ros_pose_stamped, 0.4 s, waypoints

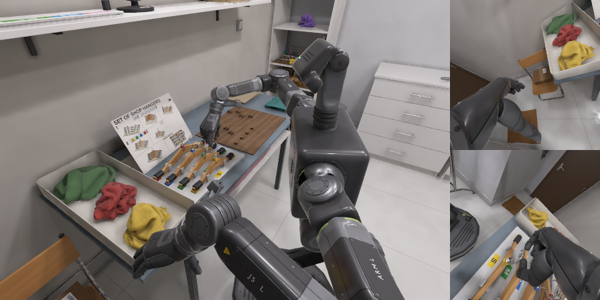R 405 -263 197, 0 -1 -100, 25 97 -1, 10, tips 17 29 107, 17 65 108, 7 43 74, -10 40 66, -21 39 59. L 355 382 294, 0 0 -100, -100 0 0, 96, tips 15 12 123, 21 -106 124, 4 -106 125, -13 -107 122, -28 -104 102. Base. Camera 186 653 806, 15 -81 -57, -98 -18 0
right_pose: {position: {x: 0.4055, y: -0.2635, z: 0.1971}, orientation: {x: 0.126, y: 0.992, z: -0.004, w: 0.002}}
right_gripper: {position: 0.0099}
right_thumb: {thumb_x: 0.0174, thumb_y: 0.0292, thumb_z: 0.1065}
right_index: {index_x: 0.0174, index_y: 0.0648, index_z: 0.1083}
right_middle: {middle_x: 0.0066, middle_y: 0.0434, middle_z: 0.0741}
right_ring: {ring_x: -0.0096, ring_y: 0.0399, ring_z: 0.0657}
right_little: {little_x: -0.0212, little_y: 0.0394, little_z: 0.0594}
left_pose: {position: {x: 0.3548, y: 0.3816, z: 0.2938}, orientation: {x: 0.707, y: -0.707, z: 0.000, w: 0.001}}
left_gripper: {position: 0.0960}
left_thumb: {thumb_x: 0.0151, thumb_y: 0.0120, thumb_z: 0.1231}
left_index: {index_x: 0.0211, index_y: -0.1057, index_z: 0.1242}
left_middle: {middle_x: 0.0040, middle_y: -0.1062, middle_z: 0.1253}
left_ring: {ring_x: -0.0125, ring_y: -0.1069, ring_z: 0.1215}
left_little: {little_x: -0.0281, little_y: -0.1044, little_z: 0.1022}
base: {forward: 0.0000, left: 0.0000, turn_left: 0.000}

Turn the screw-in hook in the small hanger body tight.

right_pose: {position: {x: 0.4054, y: -0.2612, z: 0.1774}, orientation: {x: -0.102, y: 0.995, z: -0.001, w: 0.002}}
right_gripper: {position: 0.0097}
right_thumb: {thumb_x: 0.0176, thumb_y: 0.0289, thumb_z: 0.1060}
right_index: {index_x: 0.0169, index_y: 0.0645, index_z: 0.1083}
right_middle: {middle_x: 0.0066, middle_y: 0.0436, middle_z: 0.0737}
right_little: {little_x: -0.0215, little_y: 0.0399, little_z: 0.0588}
left_pose: {position: {x: 0.3555, y: 0.3820, z: 0.2937}, orientation: {x: 0.707, y: -0.707, z: 0.000, w: 0.002}}
base: {forward: 0.0000, left: -0.0002, turn_left: 0.000}
